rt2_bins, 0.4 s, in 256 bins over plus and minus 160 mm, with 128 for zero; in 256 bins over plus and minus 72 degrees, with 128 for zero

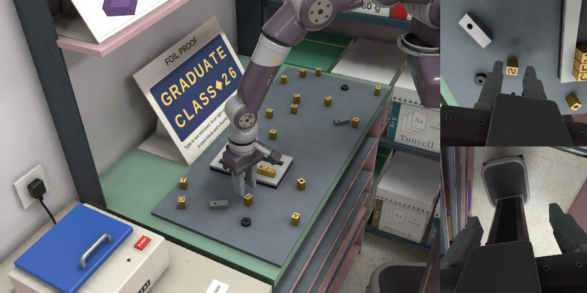R 235 -98 1153, 0 0 -100, 0 -100 0, 94. L -133 611 930, 0 0 -100, 75 -66 0, 30. Base. Camera -1059 507 1783, 78 13 -61, 12 -99 -7

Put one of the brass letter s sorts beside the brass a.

0 128 128 128 128 128 128 0 128 128 120 128 128 130 173 128 128 128
